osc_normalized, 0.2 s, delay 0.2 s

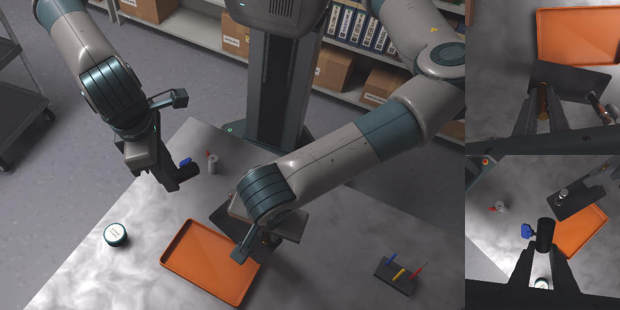R 675 16 187, -12 19 -98, 86 52 0, 27. L 668 225 106, -25 0 -97, 2 -100 0, 16. Camera 1017 299 842, -54 -24 -80, -41 91 0

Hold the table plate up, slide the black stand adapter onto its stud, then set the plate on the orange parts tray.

[-0.003, 0.053, 0.012, 0.193, 0.095, -0.063, 1.00, 0.018, -0.042, 0.003, -0.006, 0.009, 0.046, 1.00]
